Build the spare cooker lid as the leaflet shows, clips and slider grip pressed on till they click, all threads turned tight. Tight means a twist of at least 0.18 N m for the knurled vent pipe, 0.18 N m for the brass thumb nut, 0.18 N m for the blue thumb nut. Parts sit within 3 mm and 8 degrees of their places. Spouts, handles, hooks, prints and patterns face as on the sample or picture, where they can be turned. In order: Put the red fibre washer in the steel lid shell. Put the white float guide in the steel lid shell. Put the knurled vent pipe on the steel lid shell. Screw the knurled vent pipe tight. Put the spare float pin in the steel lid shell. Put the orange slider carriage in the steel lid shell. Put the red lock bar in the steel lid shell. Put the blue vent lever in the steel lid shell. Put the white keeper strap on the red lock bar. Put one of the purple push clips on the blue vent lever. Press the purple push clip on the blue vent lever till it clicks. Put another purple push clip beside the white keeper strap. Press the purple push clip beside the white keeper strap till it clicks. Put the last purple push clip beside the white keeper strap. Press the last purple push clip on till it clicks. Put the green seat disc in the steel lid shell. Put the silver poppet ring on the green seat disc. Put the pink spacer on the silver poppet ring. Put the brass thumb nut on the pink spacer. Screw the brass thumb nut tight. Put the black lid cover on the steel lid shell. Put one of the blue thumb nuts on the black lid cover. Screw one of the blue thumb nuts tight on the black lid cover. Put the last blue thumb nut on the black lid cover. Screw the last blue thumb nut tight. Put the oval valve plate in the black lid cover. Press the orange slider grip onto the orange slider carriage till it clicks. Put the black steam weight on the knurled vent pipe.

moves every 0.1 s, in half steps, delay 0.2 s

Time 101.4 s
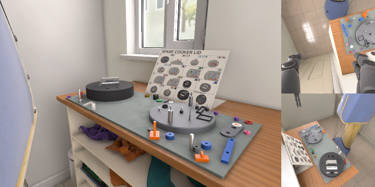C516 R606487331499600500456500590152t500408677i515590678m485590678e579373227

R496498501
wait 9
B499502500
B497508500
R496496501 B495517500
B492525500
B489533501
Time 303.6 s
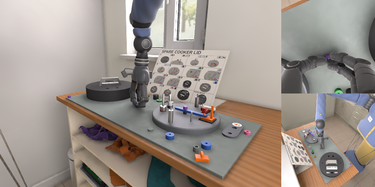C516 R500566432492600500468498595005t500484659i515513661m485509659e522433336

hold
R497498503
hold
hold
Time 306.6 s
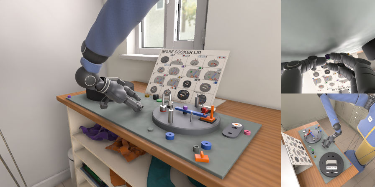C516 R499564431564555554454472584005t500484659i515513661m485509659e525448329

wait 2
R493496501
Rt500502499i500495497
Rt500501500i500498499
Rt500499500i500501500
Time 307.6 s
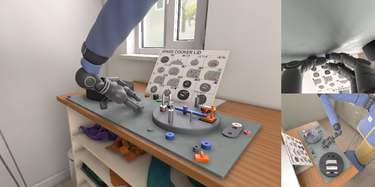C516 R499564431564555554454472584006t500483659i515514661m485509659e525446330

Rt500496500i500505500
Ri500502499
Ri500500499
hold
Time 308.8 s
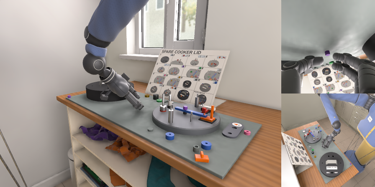C516 R499562431553573544461475589023t500476659i515522660m485521660e525445329

R501492504466506549500
R503492506466506549500e496480501
R501496504468506547500e497488514
R498496507473506539500
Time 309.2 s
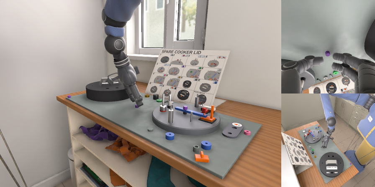C516 R499562431526594521473486595023t500476659i515522660m485521660e523435328

R498496507481504529500
R498496504488502517500
hold
R497498500499500501500
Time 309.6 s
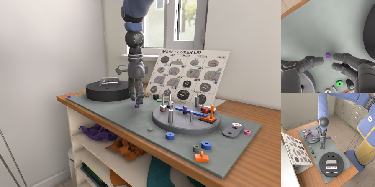C516 R499562432501600504478497598023t500476659i515522660m485521660e523433332

hold
hold
R500504500500516500500
R501512499500540500500
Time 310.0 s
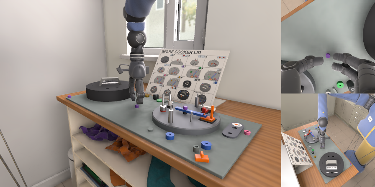C516 R498562431499600502479498598023t500476659i515522660m485521660e523433333

R501518499500554500500e504526499
R500518500500554500500e504524499
R499516501501538499500
R499514501
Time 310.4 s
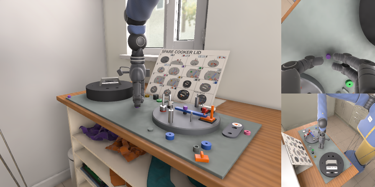C516 R499565431500600502508498600023t500476659i515522660m485521660e523437333

R497510500
R497502500500500500500
hold
hold
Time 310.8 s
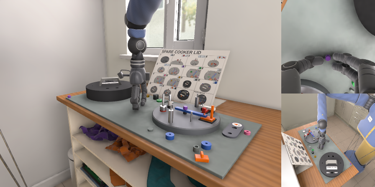C516 R499568431500600503520497598023t500476659i515522660m485521660e524440333

Rt500502500i500498500m500498500
Rt500506500i500495500m500495500
hold
Ri500495500m500495500
Rt500503500i500495500m500495500
Rt500503500i500495500m500495500
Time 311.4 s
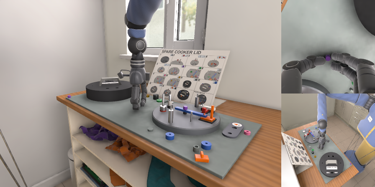C516 R499568431500600503520497598013t500482659i515518660m485517660e524440333

Rt500504500i500495500m500495500
Rt500499500i500500499m500495500
Rt500498499i500501499m500495500
Rt500501499i500498499m500500499
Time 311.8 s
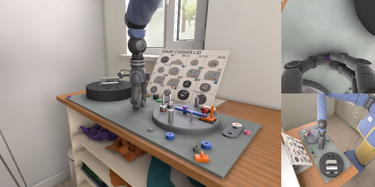C516 R499568431500600503520497598007t500484660i515514661m485512660e524440333

Rt500504498i500497499m500500499
Rt500505498i500495499m500500499
Rm500499499
hold
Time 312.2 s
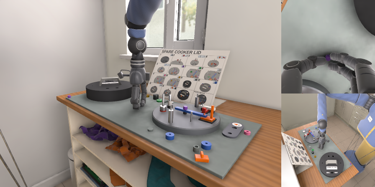C516 R499568431500600503520497598006t500484659i515514660m485510659e524440333

hold
R499486501t500502499i500497498m500501500
R499470501m500501501
R500446500
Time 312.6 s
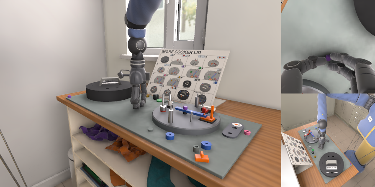C516 R499567431500600503520497598005t500484659i515514661m485509659e524440333

R507430496500504500500e493458481
R534420487499514499500
R560424476499524501500e493454452
R587446467499528501500e489446453
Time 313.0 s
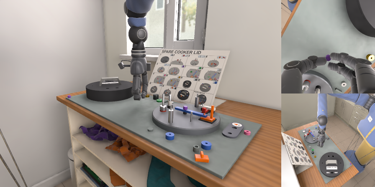C516 R501556430501600503523497597005t500484659i515514660m485510660e523434330

R607470459500530500500e490460454
R613482459499532499500e497490453
R614486458499532499500i500496498m500499499e501506458
R614488458500530500500e501510463
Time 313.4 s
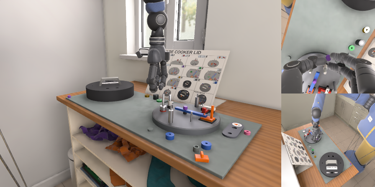C516 R522546423501600502543498590005t500484659i515514660m485510660e521423320

R611488458501530499500t500503499e501510469
R607492459500530497500i500495498e502514479
R600500463500528497500m500499500e503516489
R580522471499522499500
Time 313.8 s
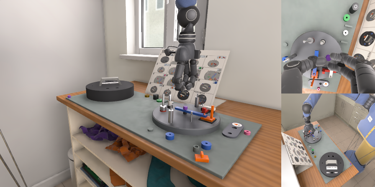C516 R547544413500600502563498578005t500484659i515514660m485509659e520424312

R553538480499516499500t500503498
R524542491i500494497
R506534497500502497500
R497520500t500503499i500495498
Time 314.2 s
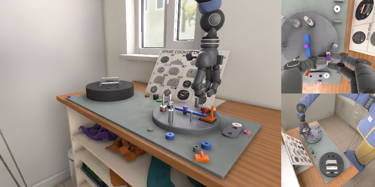C516 R563550407500600502574499568005t500484659i515514660m485509659e521428310

R496510501500500497500t500502499i500496498m500501500
R496504501m500501501
hold
R497498503
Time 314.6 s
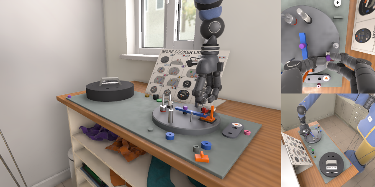C516 R563555407502600502574498567005t500484659i515514661m485509659e522432310

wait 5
R497496500
hold
R497496500
hold
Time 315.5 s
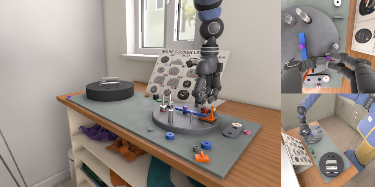C516 R563555407502600502574497567005t500484659i515514661m485509660e522432310

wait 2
R496500501
hold
R497502500
hold
R499502499
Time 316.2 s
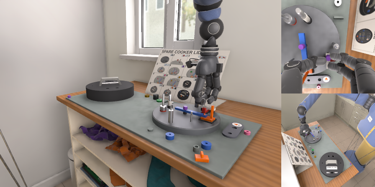C516 R563555407502600502574497567005t500484659i515514661m485509660e522432310

R497502500
R497506500
hold
R496500501
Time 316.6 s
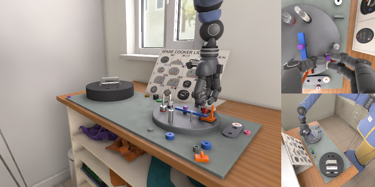C516 R563556407502600502574497567005t500484659i515514660m485509660e522433310

R496498501
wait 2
Rt500501500i500498499
Rt500501500i500499500
Rt500498500i500502500m500502500
